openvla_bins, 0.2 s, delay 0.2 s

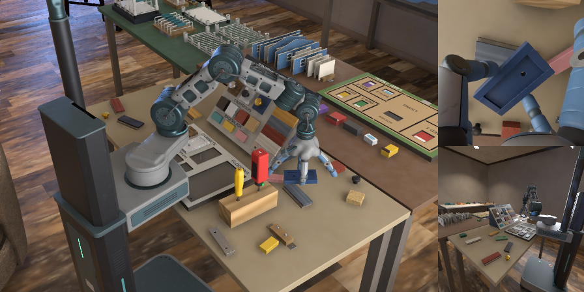R 281 95 1678, 2 82 58, 7 -58 81, 55, tips 0 -37 157, 110 0 149, 0 37 157, -110 0 149. Base. Camera 1137, -1 -82 -58

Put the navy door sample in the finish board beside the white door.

98 112 142 128 122 124 63 128 128 128 128 128 128 128 128 128 128 128 128 128 128 128
